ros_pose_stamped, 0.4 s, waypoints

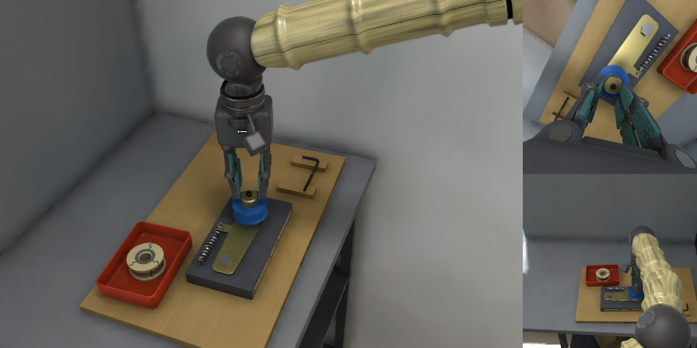R 780 209 112, 0 0 -100, 30 95 0, 30. Camera 142 322 660, 75 -16 -64, -24 -97 -5
pose: {position: {x: 0.7797, y: 0.2085, z: 0.1116}, orientation: {x: 0.153, y: 0.988, z: -0.001, w: 0.001}}
gripper: {position: 0.0300}

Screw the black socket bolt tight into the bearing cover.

pose: {position: {x: 0.7788, y: 0.2087, z: 0.1304}, orientation: {x: 0.153, y: 0.988, z: -0.001, w: 0.002}}
gripper: {position: 0.0700}
